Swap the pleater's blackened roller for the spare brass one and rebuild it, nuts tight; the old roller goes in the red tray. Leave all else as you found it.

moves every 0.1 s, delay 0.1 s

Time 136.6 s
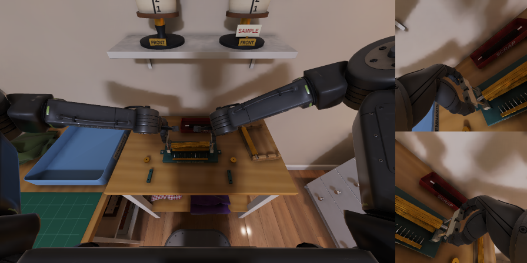C549 R521609337501600500511500599049t513505605i520573606m505560605r492534554l482533549e581525297 L467609337500600500510500400055t513496604i520427605m505430605r492466554l482467548e402539288 E500549

R500507498 L501508500
R500509499 L501509500
R501510499 L501509499
R501510499 L500510499
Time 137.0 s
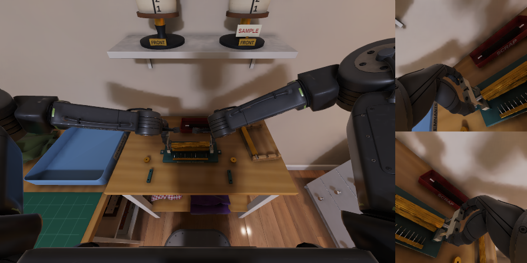C549 R521612337501600500513500599049t513505605i520573606m505560605r492534554l482533549e580526299 L468612337501600500511500401055t513496604i520427605m505430605r492466554l482467548e403540289 E500549

R501510499 L500510499
R500508499 L500508499
hold
hold
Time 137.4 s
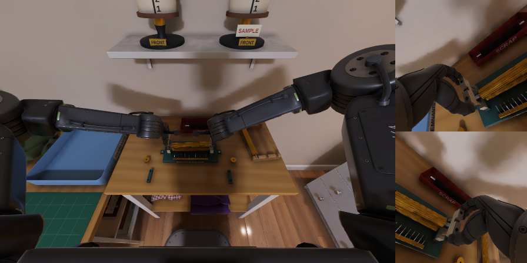C549 R521615337501600500513500599049t513505605i520573606m505560605r492534554l482533549e579529300 L467615337501600500511500401055t513496604i520427605m505430605r492466554l482467548e403542290 E500549

hold
hold
R501506499 L500506499
R501513499 L500513499e505506504
R500517499 L501517499e506508505
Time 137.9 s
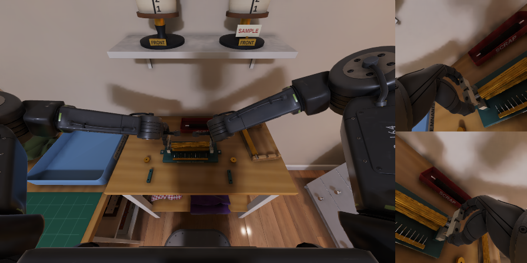C549 R521617337501600500513500599049t513505605i520573606m505560605r492534554l482533549e579530300 L467617337501600500511500401055t513496604i520427605m505430605r492466554l482467548e403543290 E500549

R500516499 L501516499e504507504
R500514499e500518504 L500514499
R501511499e503518503 L500511499
R501507499e505513501
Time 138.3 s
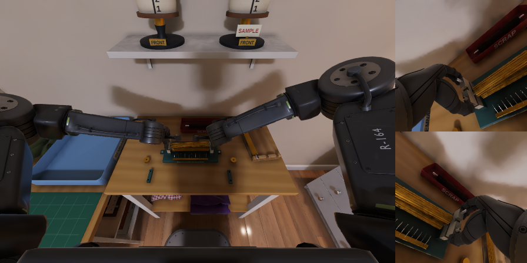C549 R521622337501600500513500599049t512505605i520573605m505560605r492534554l482533549e578534301 L467622337500600500511500401055t513496604i520428605m505430605r492466554l482467548e405545291 E500549

L501504499
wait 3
Rt501504500i500496500 L500499499t500498500i500502500
R500499499t500499500i500499500 L500498499t501500500i500501500
R500497499i500501500m500501500 L500496499t500501500i500499500m500499500
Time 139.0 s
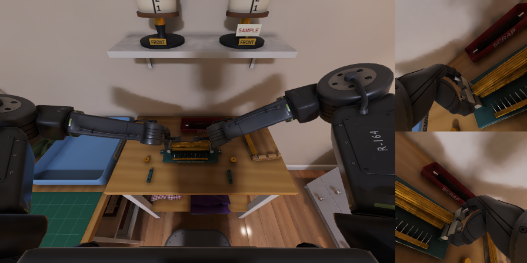C549 R521623337501600500513500599050t512505604i520573605m505560605r492534554l482533549e579537302 L468623337501600500511500401055t512496604i520427605m505430605r492466554l482467548e405546292 E500549

R500494499t500499500i500502500m500502500 L500493499t500502500i500498500m500498500
R501490498t500498500i500503500m500503500 L501486499t500502500i500497500m500497500
R501487498t500497500i500503500m500504500 L500479498t500503500i500497500m500496500
R500481498t500492500i500508500m500513500r500500501 L496471491t500507500i500492500m500490500r500500501l500500501
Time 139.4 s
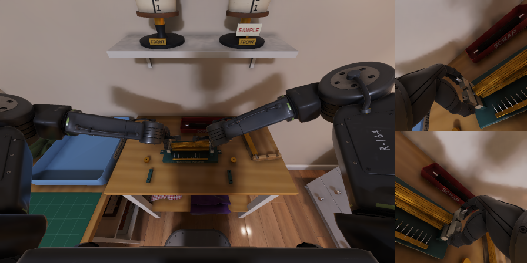C549 R521621337501600500513500599053t512503604i520575605m505562606r492534554l482533549e580536301 L467621337501600500511500401059t513498604i520425605m505429605r492466554l482467548e404545291 E500549

R497476499500499500500t500492500i500509500m500519500l500500501 L490467483t500505500m500490500e485481485
R489474499500498500500t501496500i500505500r500500501 L482474469e476485477
R480476499500496500500i499500500r500500501 L475487458m500497500l500500501e469493470
R470485499500494500500i500498500 L471503452500501501500r500501501
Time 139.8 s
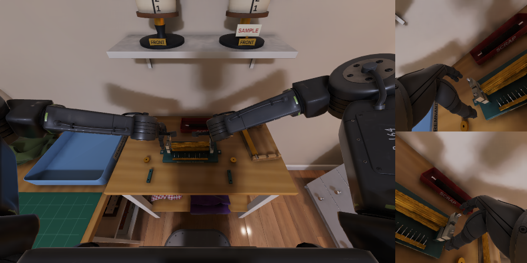C549 R519615336501600500512500599075t512495604i520585606m505580606r492534554l482533549e580532300 L464611332501600500511500401074t513504604i520418605m505418605r492466555l482467549e399540286 E500549

R463493499500493500500 L471517452
R460499500500493501500e469502508 L474531457
R460501499500493501500 L479541463499501500500
R465501499500493501500 L483545469
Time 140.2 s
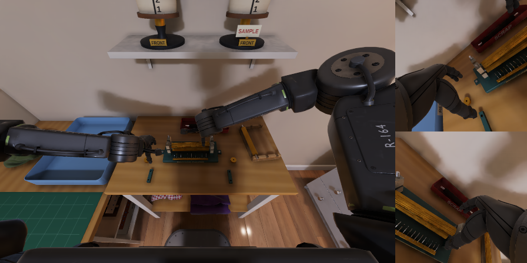C549 R508611337501600500505500600075t513496605i520583606m505582606r492534555l482533550e572530302 L455616317500600501510501401075t513504604i520417605m505417605r492467556l482467550e389544275 E500549

R471501499500494501500 L486543473e489529483
R479501499500495501500 L489535479e490528483
R485500499 L492526484e492523485
R492500499 L496514491e496514491
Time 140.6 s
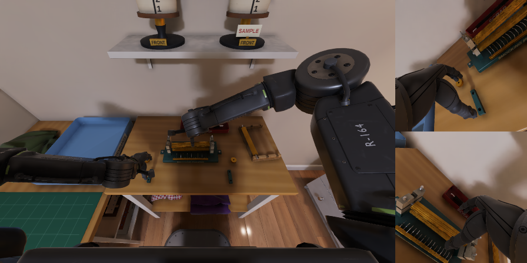C549 R497612337501600500497500600075t513496605i520583606m505582606r492534555l482533550e564532304 L449630307500600500509500400075t513504604i520417605m505417605r492467556l482467550e384554268 E500549

hold
hold
L501500499
R501499499
